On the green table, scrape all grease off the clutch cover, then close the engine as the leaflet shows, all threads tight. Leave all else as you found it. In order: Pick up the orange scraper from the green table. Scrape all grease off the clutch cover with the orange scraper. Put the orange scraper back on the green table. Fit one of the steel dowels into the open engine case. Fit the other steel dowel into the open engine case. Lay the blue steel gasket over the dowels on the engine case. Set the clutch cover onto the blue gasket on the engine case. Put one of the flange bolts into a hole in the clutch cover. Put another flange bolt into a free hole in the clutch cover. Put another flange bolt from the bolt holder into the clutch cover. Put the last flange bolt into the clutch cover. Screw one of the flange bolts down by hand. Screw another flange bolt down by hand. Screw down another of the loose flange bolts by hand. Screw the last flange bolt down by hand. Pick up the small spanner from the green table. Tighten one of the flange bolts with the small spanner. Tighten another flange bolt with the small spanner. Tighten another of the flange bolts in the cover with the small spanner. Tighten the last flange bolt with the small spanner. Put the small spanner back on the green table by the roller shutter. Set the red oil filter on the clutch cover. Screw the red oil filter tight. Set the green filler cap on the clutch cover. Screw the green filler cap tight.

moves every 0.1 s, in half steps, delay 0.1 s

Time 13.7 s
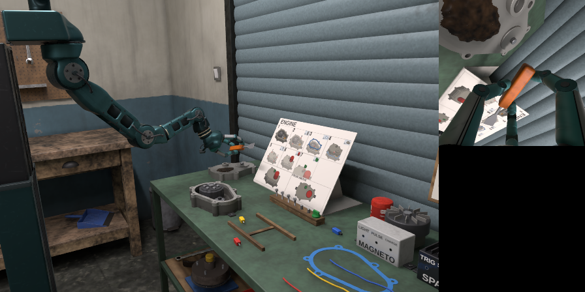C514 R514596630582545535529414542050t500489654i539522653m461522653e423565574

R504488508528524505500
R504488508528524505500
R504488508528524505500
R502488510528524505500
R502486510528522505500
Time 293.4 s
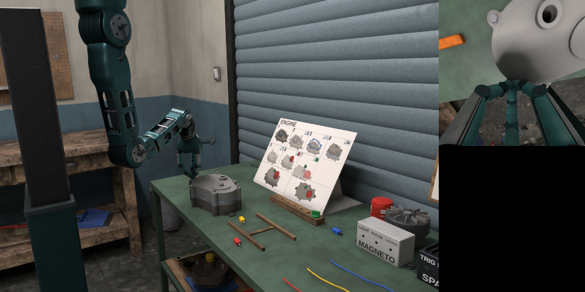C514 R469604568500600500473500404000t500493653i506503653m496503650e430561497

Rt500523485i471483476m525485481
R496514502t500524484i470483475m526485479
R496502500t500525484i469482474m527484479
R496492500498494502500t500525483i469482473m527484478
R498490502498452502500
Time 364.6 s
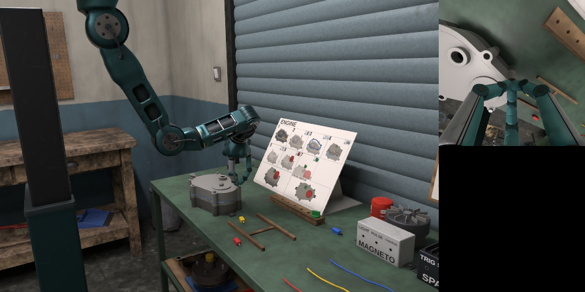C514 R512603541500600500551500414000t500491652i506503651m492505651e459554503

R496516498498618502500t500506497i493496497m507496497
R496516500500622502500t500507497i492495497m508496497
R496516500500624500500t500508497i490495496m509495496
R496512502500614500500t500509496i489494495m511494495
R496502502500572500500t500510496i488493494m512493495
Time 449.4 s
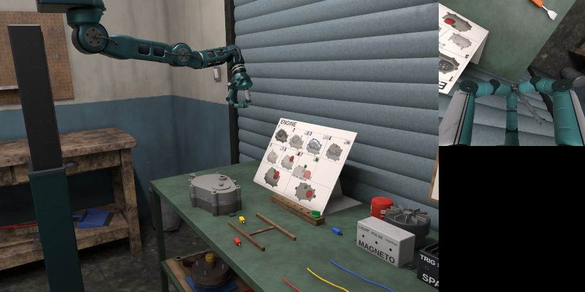C514 R523553641502599514460488591009t500489635i518510636m494504636e459492613

R486528491504536504500i482492487m515496488
R486530491504536504500t500507495i483493489m513497490
R486530491504536502500t500509494i482492487m515496488
R486534493504536502500t500508494i482492488m514496489
R486532493504536504500t500507495i483493489m513497490
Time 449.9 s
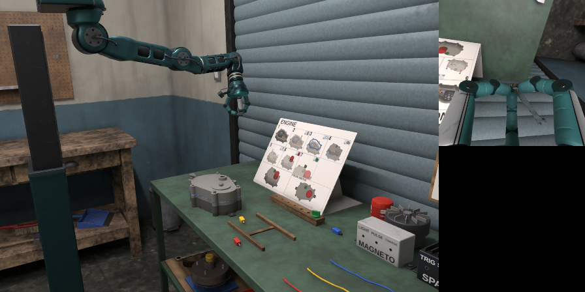C514 R520561639506598517493483598009t500489635i518510636m494504636e459496611

R486530491504536504500i483493489m513497490
R484532491504536502500i483493488m513497489
R484534491502536502500i483493488m513497489
R486534491502536502500i483493488m513497489
R486532493504536502500i483493489m513497490
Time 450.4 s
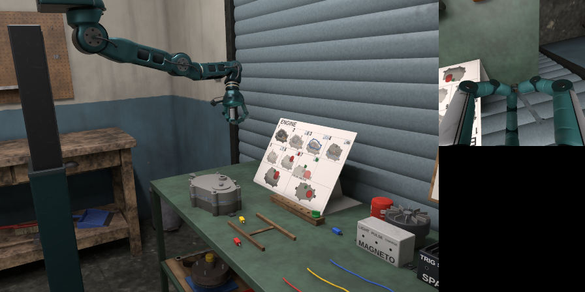C514 R516570637510598518526480594009t500489635i518510636m494504636e459502609

R486534491504536504500i483493489m513497490
R488532491502536504500i483493488m513497489
R488530493502536502500t500508494i482492487m514497488
R486530495504536502500i483493488m513497489
R486532493504536502500t500507495i483493489m513497490
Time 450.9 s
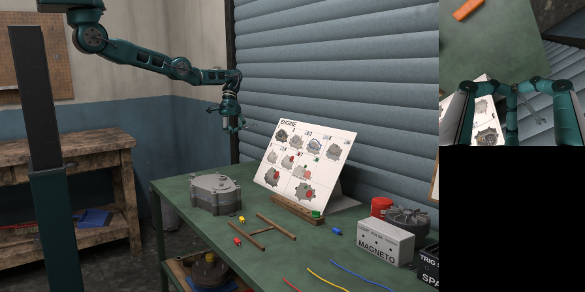C514 R512579634514598516557479579009t500489635i518510636m494504636e459505607

R488530493502536502500i483493488m513497489
R488530493502536502500i483493488m513497489
R488526493502536502500i483493488m513497489
R488526493502536502500i483493488m513497489
R486526493502536504500i483493488m513497489
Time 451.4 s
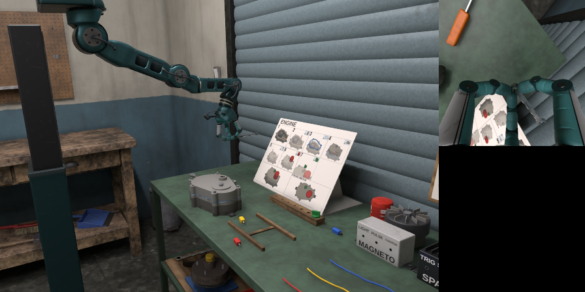C514 R509587632517598513581479555009t500489635i518510636m494504636e457512604

R486524493504536504500i483493488m513497489
R486524493502536504500t500508494i482492487m514497488
R488522493502536504500t500507495i483493488m513497489
R488520493502536504500i483493488m514497489
R486520491502536504500i483493488m514497489
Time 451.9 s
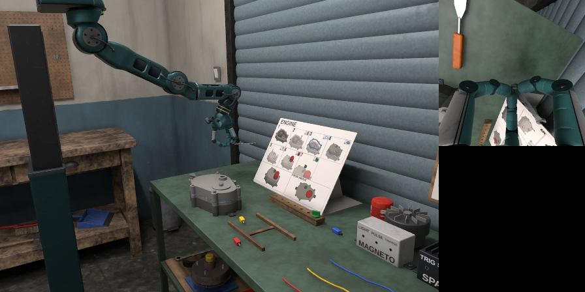C514 R505594630518598509595481524009t500489635i518510636m494504636e455519601

R484518491500536506500i483493488m514497489
R482516491500536506500t500508494i482492487m514497488
R484514491500536506500t500509493i480491485m516496486
R484514491502536506500i480491485m516496486
R484512491502536506500t500507495i483493488m514498489
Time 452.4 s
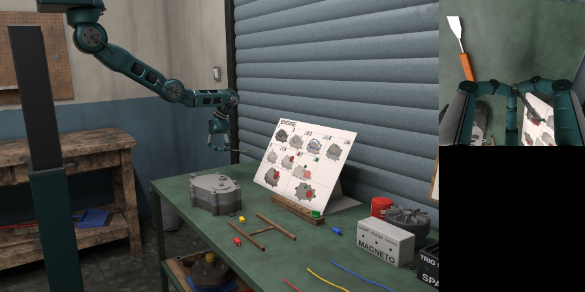C514 R501598628514599503599486490009t500489635i518510636m494504636e452526597

R481512489500536508500i482492487m514497488
R481510489500536508500t500509493i480491485m516496486
R479508487502536508500i480491485m516496486
R477506487502536508500t500507495i483493488m514498489
R477504487500534508500i483493488m514498489
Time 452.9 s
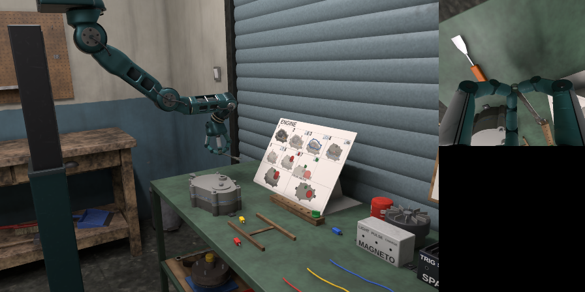C514 R495601625508600501590493457009t500489635i518510636m494504636e447534592

R475502485500534508500i483493488m514498489
R471500483502536510500i483493488m514498489
R465496478502534510500i483493488m514498489
R459490476503530512500i483493488m514498489
R463494478500522510500i483493488m514498489
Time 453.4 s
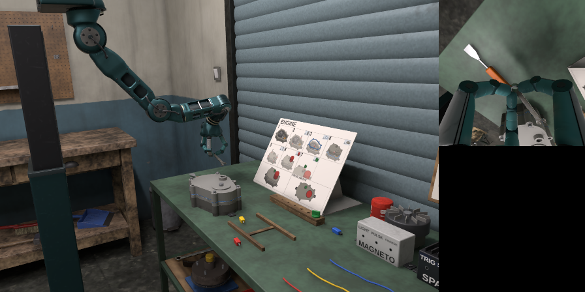C514 R487601620499600501572501431009t500489635i518510636m494504636e439543585

R473502485500510506500i483493488m514498489
R488506493500504504500i483493488m514498489
Ri482493488m514498489
Ri482493488m514498489
Ri482493488m514498489
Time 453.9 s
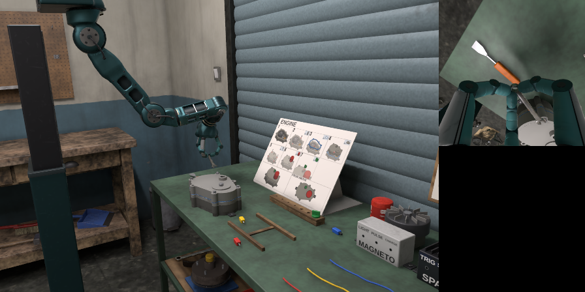C514 R482601617495600502566505425009t500489635i518510636m494504636e434547582

Ri482493488m514498489
Ri482493488m514498489
Ri482493488m514498489
Ri482493488m514498489
Ri482493488m514498489
R500514494498500498500i482493488m514498489
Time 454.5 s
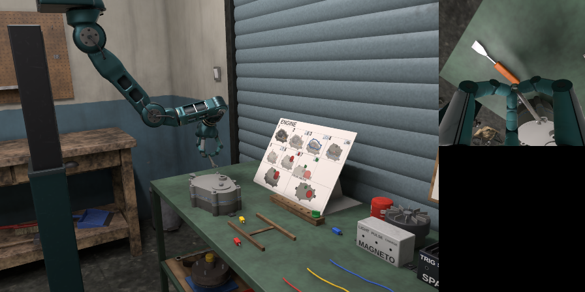C514 R482601617495600502566505425009t500489635i518510636m494504636e434547582

R499528488496502496500i482493488m514498489
R498526490496502498500i482493488m514498489
R500510496i482493488m514498489
Ri482493488m514498489
Ri482493488m514498489
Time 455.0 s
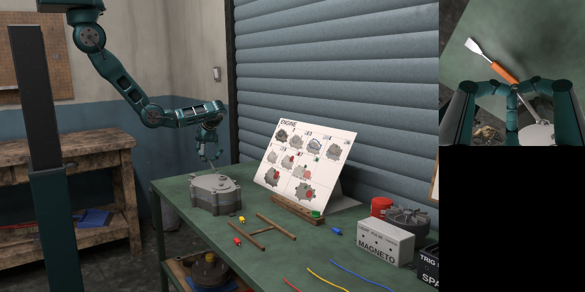C514 R482605616496600500566502425009t500489635i518510636m494504636e433547581

Ri482493488m514498489
Ri482493488m514498489
Ri482493488m514498489
Ri482493488m514498489
Ri482493488m514498489
R502502498500502500500i482493488m514498489
R508502496500504500500i482493488m514498489
R510502496500506500500i482493488m514498489
R510502494i482493488m514498489
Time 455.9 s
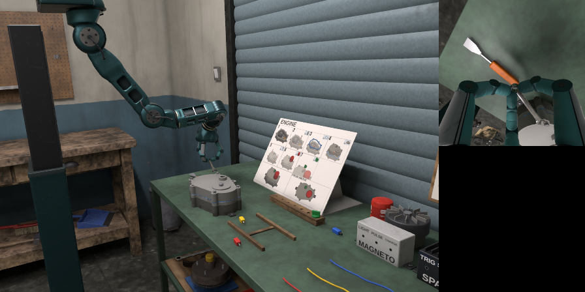C514 R483606615496600500565502424009t500489635i518510636m494504636e434547581

R508500492i482493488m514498489
R506498492i482493488m514498489
R506500492i482493488m514498489
R506500492i482493488m514498489
R504500492i482493488m514498489
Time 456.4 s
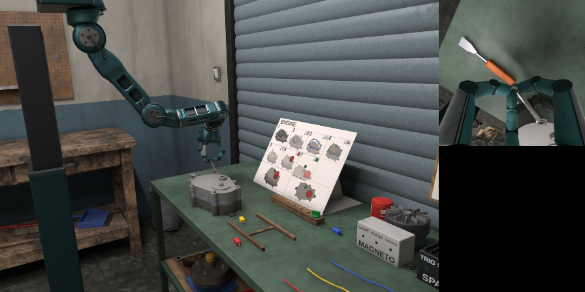C514 R485606613496600500563502423009t500489635i518510636m494504636e435547580

R504500490t500508494i480492486m516497487
R506500490i480492486m516497487
R506498490t500507495i481492487m515498488
R504498492t500506496i482493488m514498489
Ri482493488m514498489
